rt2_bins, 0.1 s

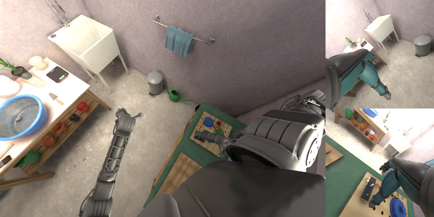R 66 -328 109, 3 -7 -100, 96 27 1, 96, tips 15 -11 123, 24 105 125, 6 105 125, -10 40 66. L 508 -4 281, 0 0 -100, -100 0 0, 96, tips 15 12 123, 21 -106 124, 4 -106 125, -13 -107 122. Base. Camera 201 -37 973, 27 -24 -93, -67 -74 0

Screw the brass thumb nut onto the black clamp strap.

0 126 130 128 128 128 132 23 128 139 129 128 122 128 128 120 128 128 128 128 128 128 128 128 128 128 0 128 128 128 128 128 128 128 128 128 128 128 128 128 128 128
